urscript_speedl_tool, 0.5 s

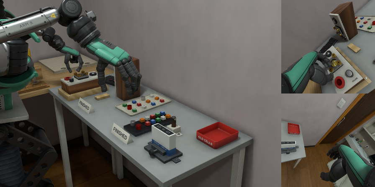R -67 302 767, 1 100 -1, 98 -1 -19, 60, tips 15 9 124, 21 84 125, 4 84 125, -12 85 122, -27 87 109. L -362 516 1584, -1 100 -1, -88 -1 -48, 24, tips 15 -27 124, 24 -66 125, 7 -67 125, -10 -40 66, -22 -39 60. Base. Camera 645, -1 39 92, 100 3 0

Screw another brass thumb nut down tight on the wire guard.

speedl(in_tool([0.000, 0.000, 0.000, 0.00, 0.00, 0.00]), a=5) # right
rq_move(94) # right
set_thumb([0.000, 0.000, 0.000]) # right
set_index([0.000, 0.000, 0.000]) # right
set_middle([0.000, 0.000, 0.000]) # right
set_ring([0.000, 0.000, 0.000]) # right
set_little([0.000, 0.000, 0.000]) # right
speedl(in_tool([0.000, -0.002, 0.000, 0.02, 0.01, -1.88]), a=5) # left
rq_move(190) # left
set_thumb([0.000, 0.000, 0.000]) # left
set_index([0.000, 0.000, 0.000]) # left
set_middle([0.000, 0.000, 0.000]) # left
set_ring([0.000, 0.000, 0.000]) # left
set_little([0.000, 0.000, 0.000]) # left
set_base([0.000, 0.000, 0.000])
